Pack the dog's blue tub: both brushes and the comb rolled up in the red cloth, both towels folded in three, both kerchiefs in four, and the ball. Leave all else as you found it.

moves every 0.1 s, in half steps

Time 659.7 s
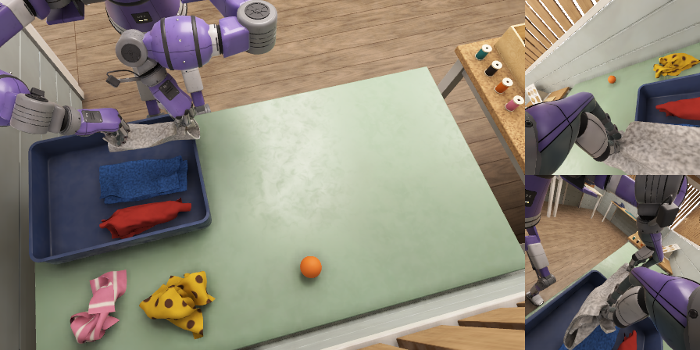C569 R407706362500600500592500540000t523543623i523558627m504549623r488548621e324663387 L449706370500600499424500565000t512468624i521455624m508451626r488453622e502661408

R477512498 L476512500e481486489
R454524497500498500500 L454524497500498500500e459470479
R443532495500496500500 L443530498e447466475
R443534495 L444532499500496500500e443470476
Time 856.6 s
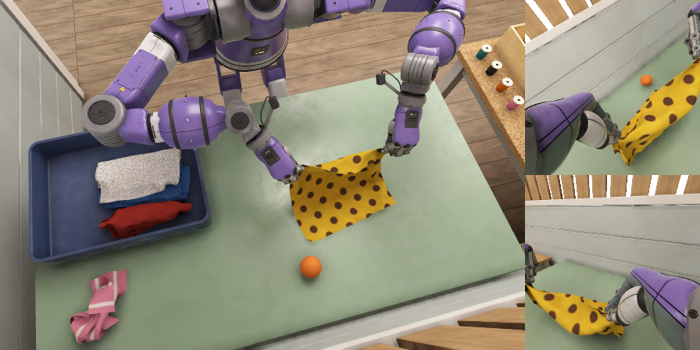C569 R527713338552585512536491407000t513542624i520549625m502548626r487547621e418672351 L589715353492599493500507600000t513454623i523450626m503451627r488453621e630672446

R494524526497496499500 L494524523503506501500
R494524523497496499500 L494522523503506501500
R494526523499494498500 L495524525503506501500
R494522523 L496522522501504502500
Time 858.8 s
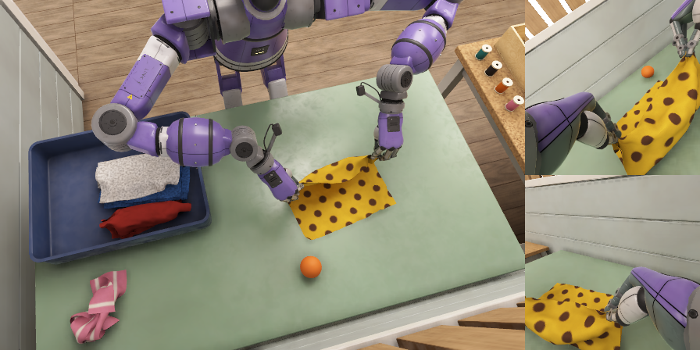C569 R529728330548585520537500407000t513543624i520549625m502548626r487547621e422677350 L587731355499598483493517598000t513453623i523450626m503451627r488453621e630675448

R515508461510504508500 L510508469492490496500
R515508461510504508500 L513508465492488496500
R516510463510502508500 L513508465491488497500e499520474
R516512463511502509500 L514508467489488495500
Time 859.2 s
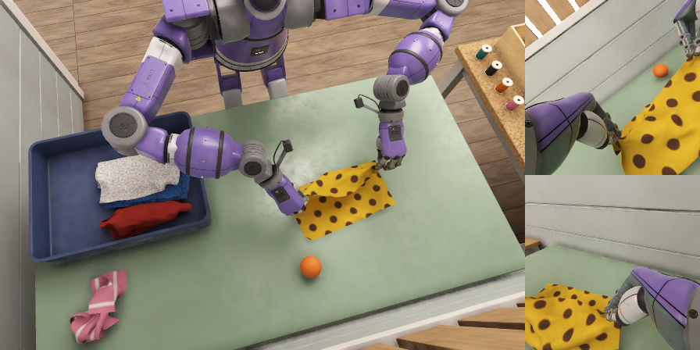C569 R532730322544586526535510407000t513543624i520549625m502548626r487547621e429675346 L590732347503597477485523596000t513453623i523450626m503451627r488453621e630680443

R517512464509504510500e542486484 L512510468489490495500
R514514467509506510500e537490487 L510514472489490495500
R513518469510506508500e538498489 L508516476489490495500
R510522472511504509500 L507518478489490495500
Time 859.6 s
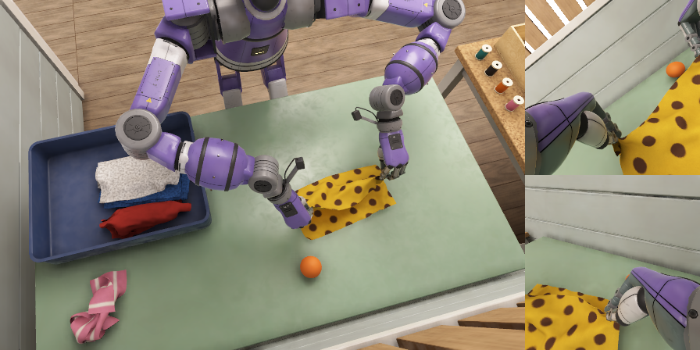C569 R535733315539587531531520407000t513543624i520550625m502548626r487547621e437674343 L593735341509595470479531593000t513453623i523450626m503451627r488453621e629685438

R509524474509504510500 L507520478488492496500
R510526476509506510500 L508522480488492496500
R510526476509506510500 L508522480488492496500
R509526477508506509500 L507522481488492496500
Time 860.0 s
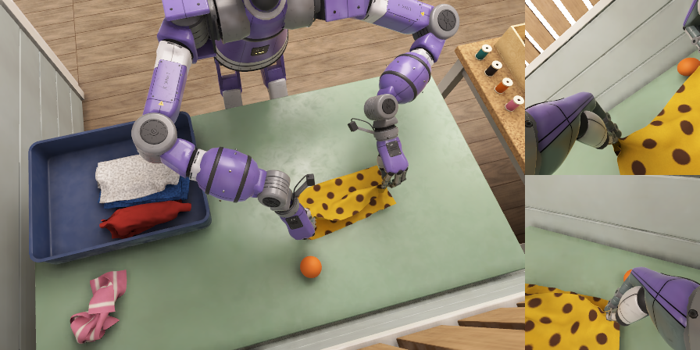C569 R537739310533587537526530408000t513543624i520550626m502548626r487547621e445675341 L594739336513592462475540588000t513453623i523450626m503451627r488453621e627691435

R508526480507504510500 L507522481489492495500
R508526483507504510500 L506522484491492497500
R507524486506504508500 L507520486491494497500
R507524488506504508500 L505520487491494497500
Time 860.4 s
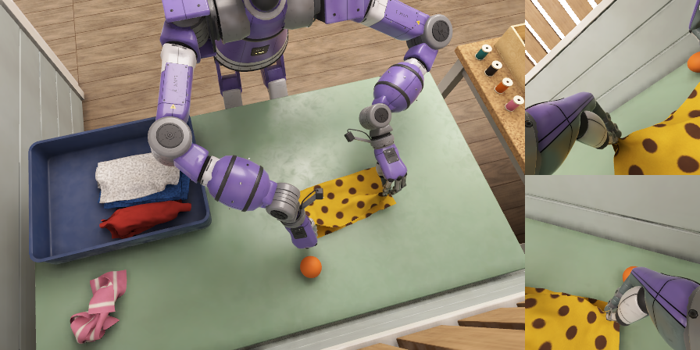C569 R539745306529586541521536409000t513543624i520550626m502548626r487547621e453678341 L596744332518588456471547583000t513453623i523450626m503451627r488453621e625696433

R505522489504504507500 L504518488493494497500
R503514493502502506500 L504512492
R501504497499500503500
hold
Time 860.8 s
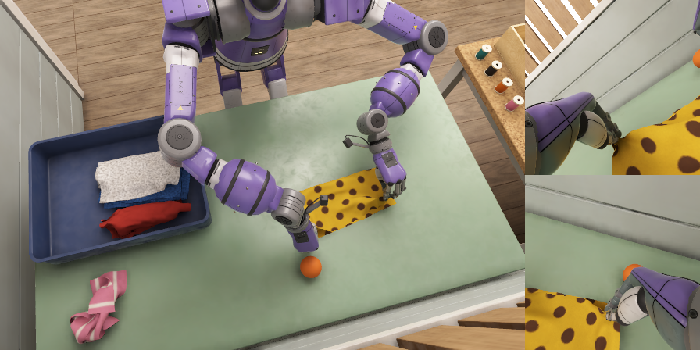C569 R539748304526587543518539410000t513543624i520550626m503548626r487547621e457679341 L597747330520587454470550581000t513453623i523450626m503450627r488453621e623699432

hold
hold
R500502500494500494500 L507502500
R498504501488500489500 L517502500
R498506504485500486500e469500501 L520502501
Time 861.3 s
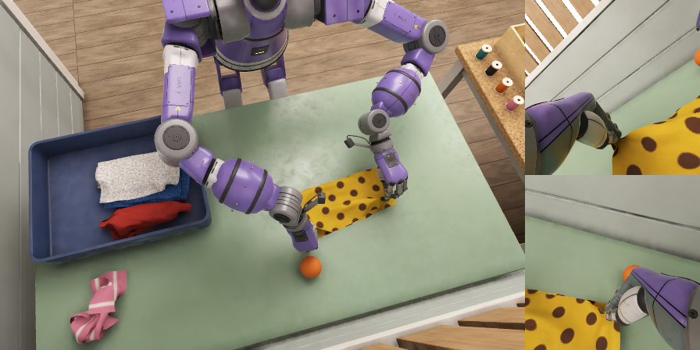C569 R539748304530587538519534408000t513543624i520550626m503548626r487547621e454679341 L599747330520587454470550581000t513453623i523450626m503450627r488453621e624699433

R499506503485500486500 L517502500
R498508501485500486500 L516502502
R498510501483500485500 L517504503
R498512501484498487500 L511510505501500502500
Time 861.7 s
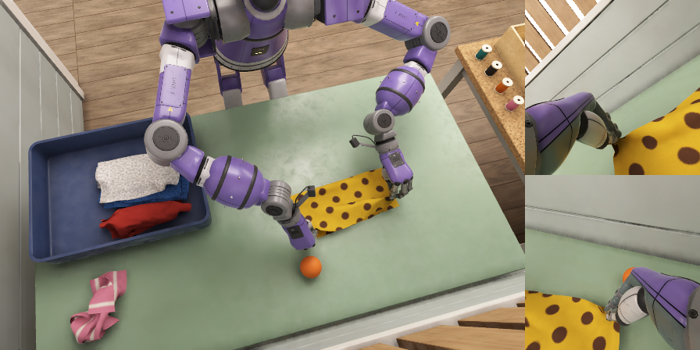C569 R540750304539588528523520405000t513543624i520550625m503548626r487547621e448681342 L602747330520587454470550581000t513453623i523450626m503450627r488453621e625697434

R498512501484498491500 L503514508
R500510500489498495500 L500514510504500502500
R500510500493500497500 L498512511507500503500
R499508498493500497500 L497512509507500503500
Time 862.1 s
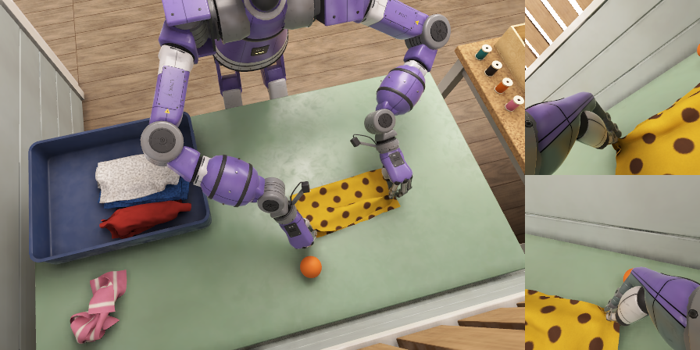C569 R540752304543588521525511404000t513543624i520550625m503548626r487547621e445684343 L602750332518588457469547583000t513453623i523450626m503450627r488453621e625697435

R499508498494500499500 L498514511507498503500
R499508498494500499500 L498514511509498503500
R499508498 L495514511512500504500
R499508498 L495512511513500505500
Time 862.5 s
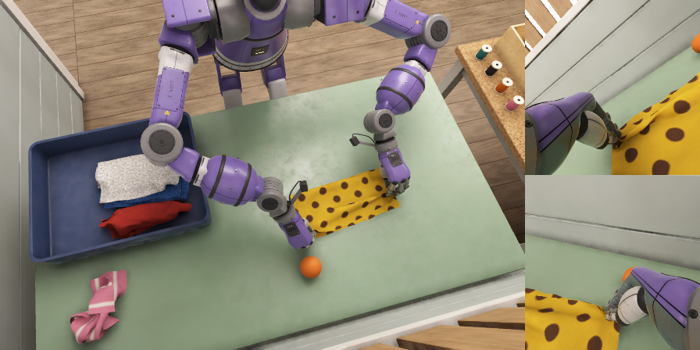C569 R539754304543588518525507403000t513543624i520550625m503548626r487547621e444686343 L602754335516592463467540586000t513453623i523450626m503450627r488453621e625697435

R501508497 L494510509512500507500
L496506505
R500504500500502500500r500501501 L499502503503500501500
hold
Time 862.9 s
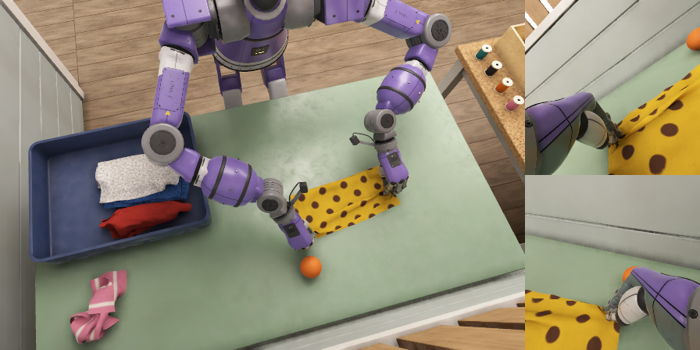C569 R539755303544588517524507403000t513543624i520550625m503548626r488546620e445687343 L601755336514594468466535588000t513453623i523450626m503450627r488453621e625696435

hold
hold
hold
R499502503500500500500t504521491i499487495m502494496r500503501 L501502497507500503500t505479490i497515493m502509494r500498500
R498502504498500501500t503508496i500498499m501502498r500506501 L502502496513500505500t503495497i498503498m501498497r499491501
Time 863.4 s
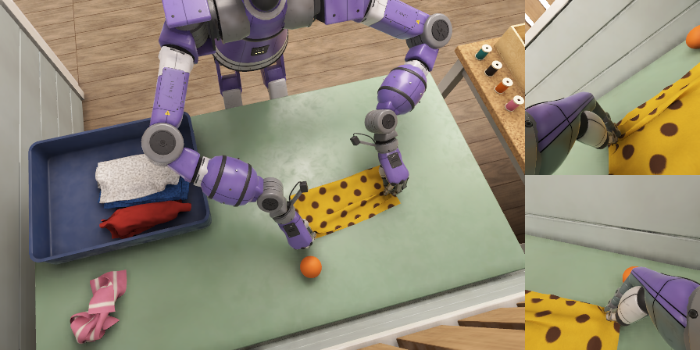C569 R539754303543589517524506403000t513543624i520550625m503548626r488546621e445687343 L601755336513595472466531589000t512452623i521448626m504448627r488452621e625696434

Rt502493499i500505499m500513500r498516503 L502502496513500505500t502514501i500489500m500492498r500486501e504486485
R498502501498500501500t502488500i501515501m501514500r498515501 L502502496513500505500t503522502i501485500m500486499r500485500
R497502499497500502500t503488500i501517500m501512499r499516502 L502500496514500507500t503523502i500485499m500486499r501491499
R497502499497500502500t501492501i501511500m501505500r500513501 L502500496514500507500t501513501i500492500m500491500r500493500
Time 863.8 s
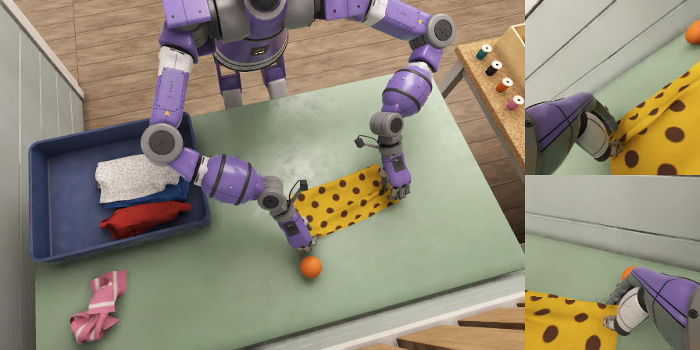C569 R539754304542590515524505403018t515531624i521565626m504563625r487559620e444687343 L601755336508598482465520591023t515471624i521433625m504433625r488436621e626694431

R498502501497500502500t500498500i500502499m500501500r500511501 L504502495514500507500t500508501m500498500
R497502499i500498499r501510501 L503502493514500507500t500506500i500501500
R496502498498502501500t500501500i500498500 L503502493513500505500r500499500
R493500497497502502500r500505502 L503502491513500505500
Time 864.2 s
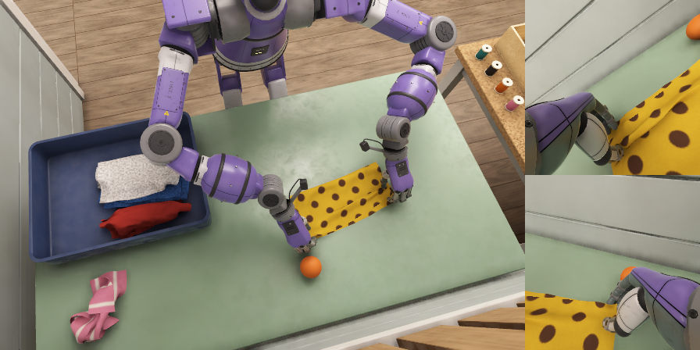C569 R538754304541590512523503403019t515530624i521564625m504563625r488568621e444688344 L601756335503600492464508593029t515476624i521433625m504433626r488433622e625693428

R492500496495500503500r500502502e497492499 L507502488513500505500
R492500496 L505500489513500505500t500500501
R495500496498500501500r499499501 L502500492
Rr499498500 Lt500497500
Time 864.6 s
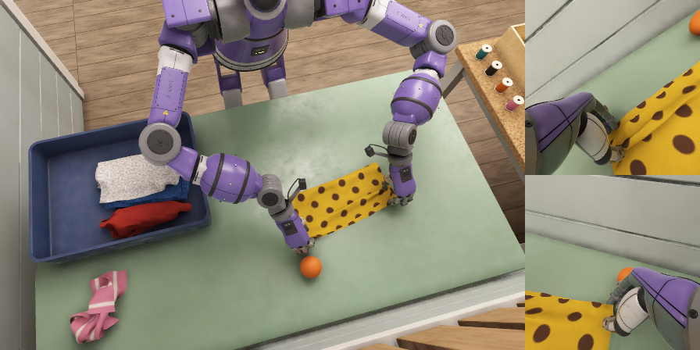C569 R537754303539591510523501403018t515530624i521564625m504563625r488568622e443686343 L602756333500600500464500593030t515477625i521433625m504433626r488433622e625693424

Rr499497500 L500500500500500500500t500493499i500504499m500503499r500504500
Lt501487497i499508498m500505498r500507500
Rr499497499 Lt501487497i499508498m500505499
Rr500497499 Lt500494499i500504500r500504500
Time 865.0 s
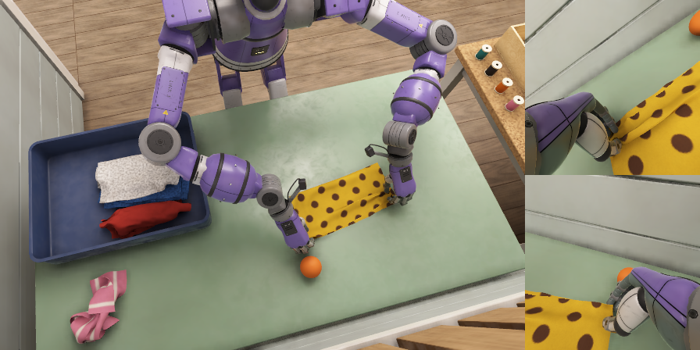C569 R536754303539591510523501403018t515530624i521564625m504563625r487565622e443686343 L602756334500600500464500593010t516464622i520441624m504438624r488439622e625693424

Lt499501501i500500501r500503500
Lt499504501r500503500
Lm500501500r500503500
Rt500499500i500501500m500501500r500501500 Lt500502501m500501501
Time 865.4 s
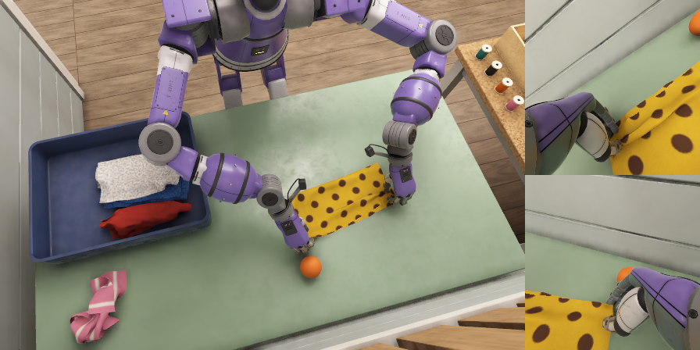C569 R536754303539591510523501403018t515530624i521564625m504563625r487564621e443686343 L602756334500600500464500593013t515468623i521440625m504439624r488443622e625693424

R496482501498498504500t500494500i500506500m500507500r500507500 L502486496500502500500t500503501i500498501m500499501r500499500
R489458502495492511500t500488500i500512500m500512500r500512500 L507464488500506500500t500508501i500492501m500493501r500491500
R487444506490486514500t500489500i500511500m500511500r500511500 L509450489500512500500t500512500i500486500m500487500r500487500
R491446511488478515500 L508448494500518500500t500512500i500487500m500487500r500484500
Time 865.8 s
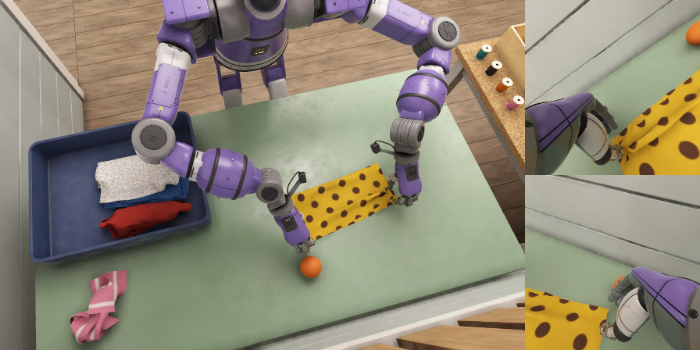C569 R534746304532595508531498405041t515519624i521575625m504575625r487575622e441681343 L604748332500600500470500595033t515477624i521429625m504429625r488432622e625690424

R493454514489474512500e488452496 L504454499500524500500r500489500
R494460516490472509500 L503460501500528500500r500493500
R495468518490470509500 L504464499500530500500
R495472518490468507500 L504468499500530500500
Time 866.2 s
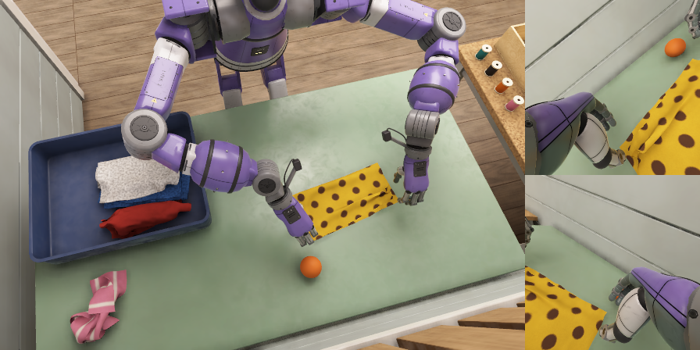C569 R533738307523597506551493414044t515518624i521576625m504576625r487577621e439672342 L604739332501600500491500600044t515483624i521424625m504424625r488423622e627686427

R495476518490468507500 L504470499500532500500
R496476519491468508500 L503474501500532500500
R496480522493470507500 L503478501500532500500
R493480522493470507500e497466502 L506478501501532502500
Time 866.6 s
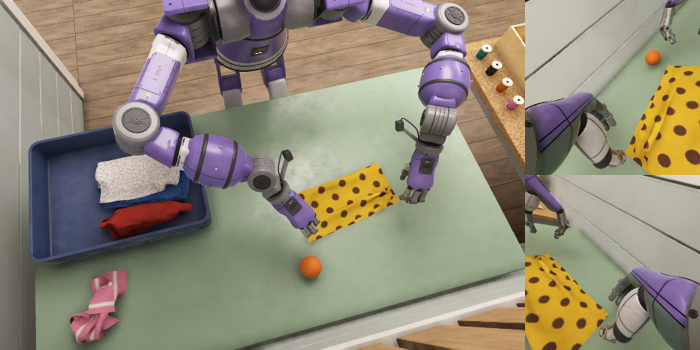C569 R531733312516599504570491429044t515518624i521576625m504576625r487577621e436666343 L605734332501600500515500599044t515483624i521424625m504424625r488423622e628683428

R493482522494470509500 L503480501501532502500
R495482521494470509500 L503480501500532500500
R495484521496470508500 L506482501500534500500
R493486522496470508500 L506486501500532500500e499492491
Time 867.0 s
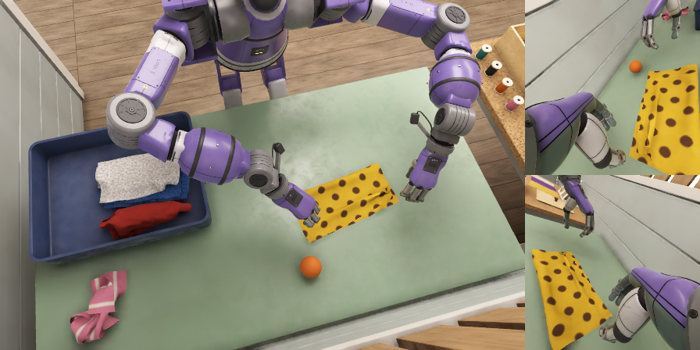C569 R530729315510599502583493445044t515518624i521576625m504576625r487577621e435659344 L606730332500600500536500593044t515483624i521424625m504424625r488423622e628682427

R494490523497470509500 L506486501500532500500
R496490522497470509500 L506488501500532500500
R494494523497470509500 L504492502500534500500
R493494522496472508500 L504494499500534500500
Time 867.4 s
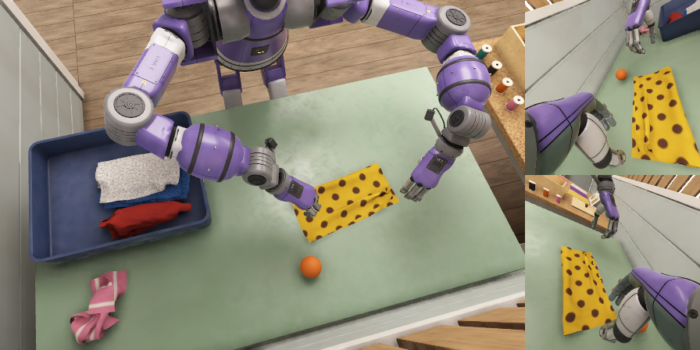C569 R528727321502600500595498468044t515518624i521576625m504576625r487577621e435656344 L607727332500600500561500579044t515483624i521424625m504424625r488423622e627682424

R495496518499478506500 L503496501500524500500
L500498500500510500500
hold
R500500500500500500500
hold
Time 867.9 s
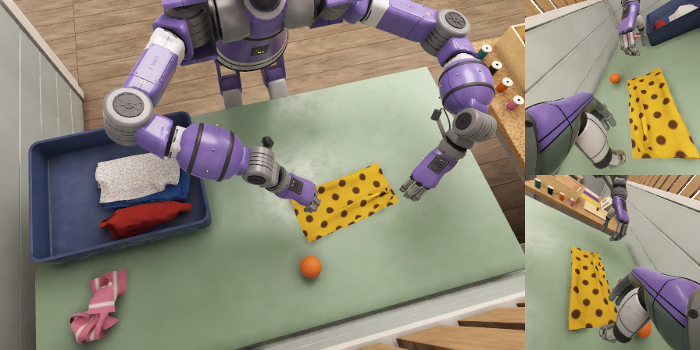C569 R527727323500600500597500475044t515518624i521576625m504576625r487577621e435656344 L607727332500600500567500574044t515483624i521424625m504424625r488423622e627682422

R513502508500492500500 L489502495500504500500
R533506524500478500500e526500492 L471506486502512499500
R545510535500470500500e538508489 L458510480502518499500
R551512536500470500500 L455512480500520500500
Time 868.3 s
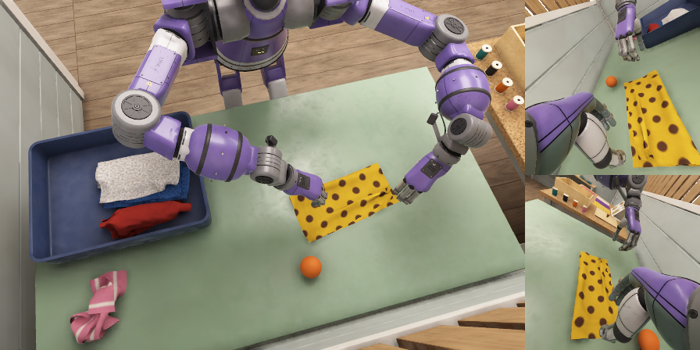C569 R533728327500600500599500488044t515518624i521576625m504576625r487577621e440657343 L602728330500600500573500569044t515483624i521424625m504424625r488423622e625684417

R550516534500470500500 L453516481500520500500
R548518532500470500500 L453518481500520500500
R549520530500472500500 L453522481500518500500
R550522527500476500500 L453524481500516500500
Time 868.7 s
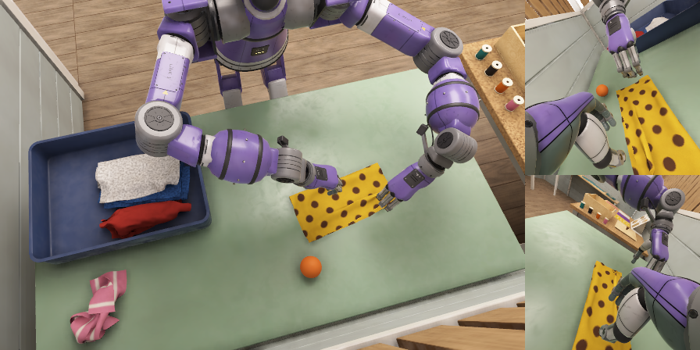C569 R544732334500600500599500510044t515518624i521576625m504576625r487577621e450664340 L592732326500600500582500557044t515483624i521424625m504424625r488423622e622687410

R548526525500476500500 L452526482500518500500e482510466
R549530522499478498500e552528499 L453528484500518500500
R548534521499480498500 L454532483500516500500
R544536519500482500500 L457536483498514501500
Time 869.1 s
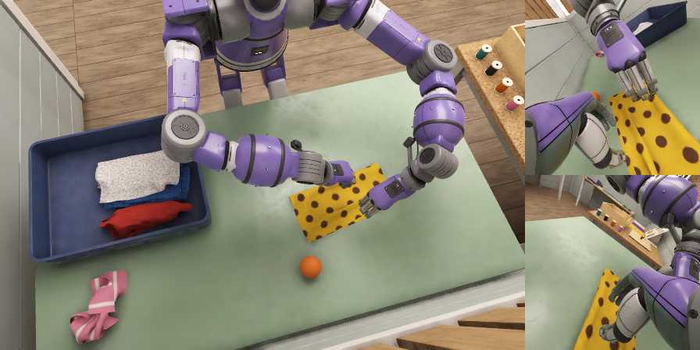C569 R555738339500600500596500527044t515518624i521576625m504576625r487577621e462670340 L581738322500600500589500546044t515483624i521424625m504424625r488423622e617690402

R540542516500484500500 L458542485498514501500
R541544514500484500500 L459544486500512500500
R530532509499490498500 L470532491500508500500
R513514505499496498500 L488514496
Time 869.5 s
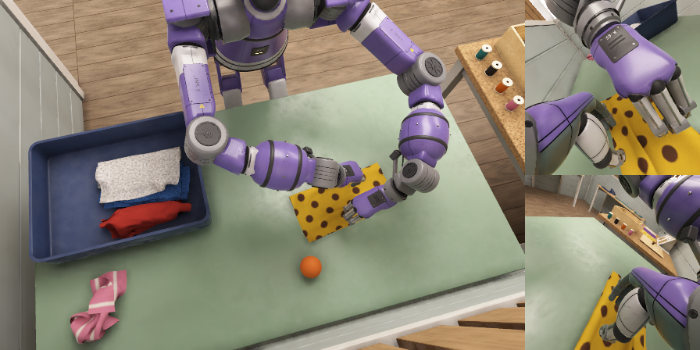C569 R563747342500600500593500537044t515518624i521576625m504576625r487577621e472679342 L573747319500600500592500538044t515483624i521424625m504424625r488423622e612694397

hold
L500500500
hold
hold
R500504500 L500504500
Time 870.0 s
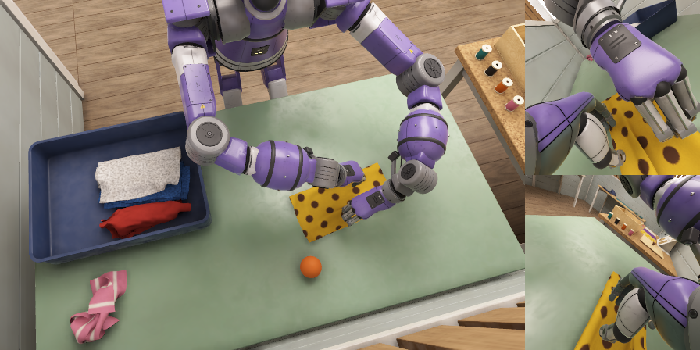C569 R563747342500600500593500538044t515518624i521576625m504576625r487577621e472679342 L573747319500600500592500538044t515483624i521424625m504424625r488423622e611695396

R497520502 L498518504
R496534505 L497534507
R498536504e505514504 L498536504
R499532503 L498532501
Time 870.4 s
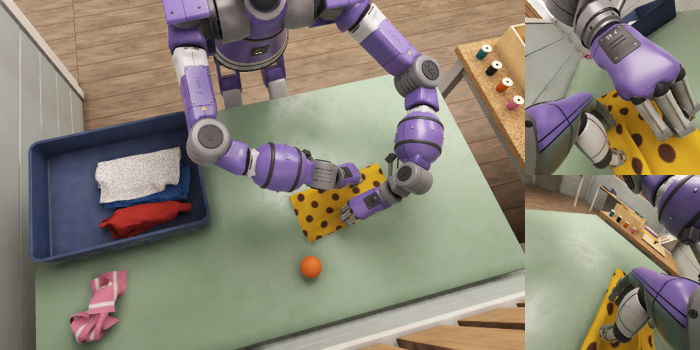C569 R563753343500600500593500538044t515518624i521576625m504576625r487577621e472682342 L572753320500600500592500538044t515483624i521424625m504424625r488423622e611697397

R500524500 L498524501
R500520500 L500520500
R500510500
L501506502
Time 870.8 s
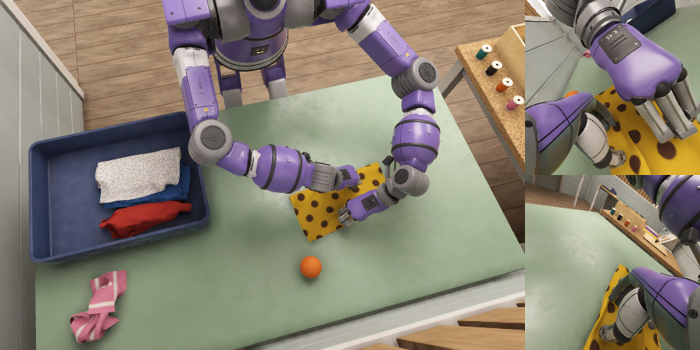C569 R563756343500600500593500538044t515517624i521576625m504576625r487577621e473684343 L572756320500600500592501538044t515483624i521424625m504424625r488423622e609699397

hold
hold
Rt500506500i500495500m500495500r500495500 Lt500495500i500505500m500505500r500506500
hold
Rm500495500r500495500 Li500505500m500505500r500506500
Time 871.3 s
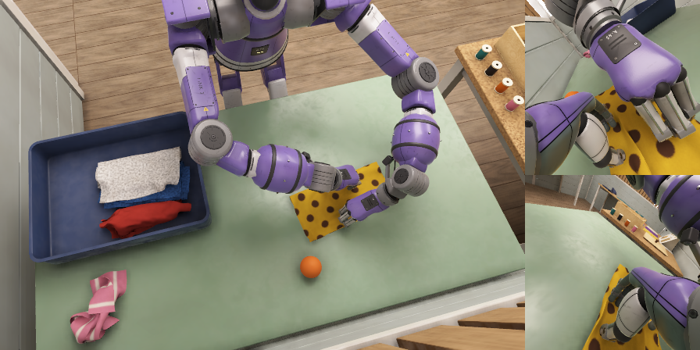C569 R563756343500600500593500538038t515520624i521573625m504573625r487573621e473684343 L572756320500600500592501538038t515481624i521427626m504427625r488427622e610699397

R500506500t500505500i500495500m500495500r500495500 Lt500496500i500506500m500505500r500506500
Rm500495500r500495500 Lt500496500m500505500r500506500
Rt500505500i500495500m500495500r500495500 Li500506500m500505500r500506500
Rt500505500i500495500m500495500r500495500 Lt500496500i500506500m500505500r500506500
